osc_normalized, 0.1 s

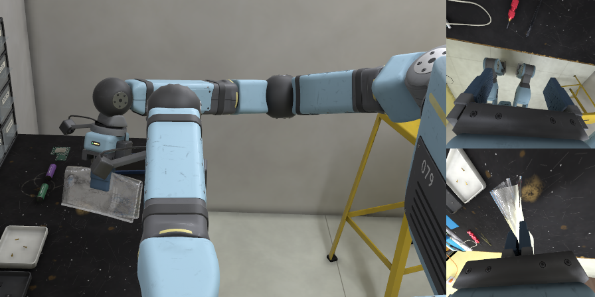R 665 -343 823, 12 34 -93, -30 -88 -36, 2. L 509 -45 967, 0 0 -100, 0 -100 0, 94. Camera 471 736 1540, -3 -86 -50, -100 1 5

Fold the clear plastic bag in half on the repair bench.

[0.000, -0.002, -0.003, 0.109, -0.040, 0.000, 1.00, 0.000, 0.000, 0.000, 0.000, 0.000, 0.000, -1.00]
